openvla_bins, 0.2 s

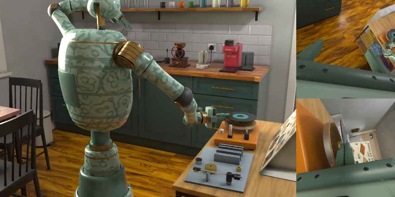R 438 97 1851, 98 -6 16, -2 -96 -27, 1. L -134 -452 2100, 63 62 47, 41 25 -88, 110. Base. Camera 724, -1 -96 -28

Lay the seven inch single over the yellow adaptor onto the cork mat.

128 132 129 128 128 128 0 128 128 128 128 128 128 255 128 128 128
